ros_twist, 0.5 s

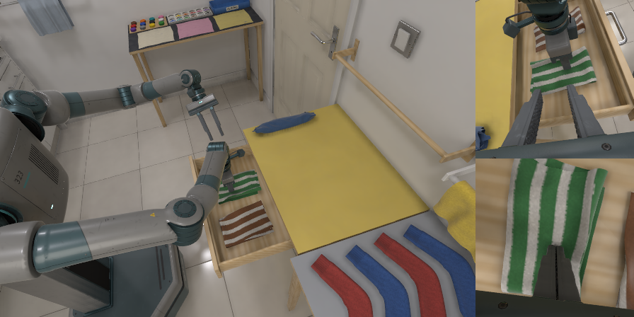R 651 58 665, 7 0 -100, 0 -100 0, 0. L 654 221 843, 15 -67 -73, -98 1 -21, 39. Base. Camera 582 -583 1641, 12 63 -77, 95 -29 -9

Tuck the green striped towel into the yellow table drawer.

right_twist: {linear: {x: -0.004, y: 0.001, z: 0.016}, angular: {x: 0.00, y: 0.00, z: 0.00}}
right_gripper: {position: 0.005}
left_twist: {linear: {x: 0.000, y: 0.000, z: 0.000}, angular: {x: 0.00, y: 0.00, z: 0.00}}
left_gripper: {position: 0.039}
cmd_vel: {linear: {x: 0.000, y: 0.000}, angular: {z: 0.000}}
